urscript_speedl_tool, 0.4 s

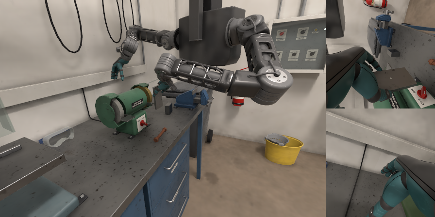R -302 151 1002, -15 98 -15, -74 -1 68, 96, tips 15 -12 123, 21 106 124, 4 106 125, -13 107 122. L -37 201 769, -59 68 43, -59 0 -81, 31, tips 19 -17 124, 18 -81 126, 6 -45 63, -10 -43 56. Base. Camera 1364, -2 35 94, 100 6 0

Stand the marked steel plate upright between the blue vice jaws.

speedl(in_tool([0.000, 0.000, 0.000, 0.00, 0.00, 0.00]), a=5) # right
rq_move(0) # right
set_thumb([0.000, 0.000, 0.000]) # right
set_index([0.000, 0.000, 0.000]) # right
set_middle([0.000, 0.000, 0.000]) # right
set_ring([0.000, 0.000, 0.000]) # right
speedl(in_tool([0.000, 0.000, 0.000, 0.00, 0.00, 0.00]), a=5) # left
rq_move(212) # left
set_thumb([0.000, 0.000, 0.000]) # left
set_index([0.000, 0.000, 0.000]) # left
set_middle([0.000, 0.000, 0.000]) # left
set_ring([0.000, 0.000, 0.000]) # left
set_base([-0.226, -0.074, 0.078])
